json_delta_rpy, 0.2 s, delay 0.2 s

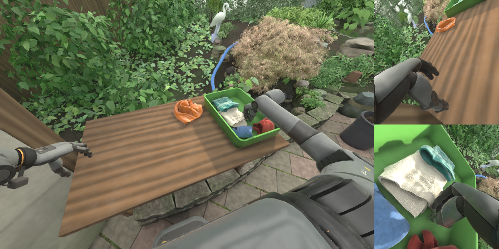R 531 -584 27, -14 -17 -98, 99 0 -14, 11, tips 17 33 124, 25 60 124, 6 61 125, -14 61 121. L 471 301 123, 1 0 -100, -76 65 -1, 69, tips 16 -4 124, 27 -90 125, 6 -90 125, -16 -90 121. Base. Camera 125 -26 580, 64 -23 -73, -33 -94 0

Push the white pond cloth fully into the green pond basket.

{"right": {"position": {"x": 0.5, "y": -0.2, "z": -1.8}, "grip": 0.00, "thumb": {"thumb_x": 0.5, "thumb_y": 6.5, "thumb_z": -1.8}, "index": {"index_x": -0.1, "index_y": -3.0, "index_z": -0.6}, "middle": {"middle_x": 0.0, "middle_y": -2.0, "middle_z": -0.5}, "ring": {"ring_x": -0.3, "ring_y": -2.9, "ring_z": 0.1}}, "left": {"grip": 0.73}}
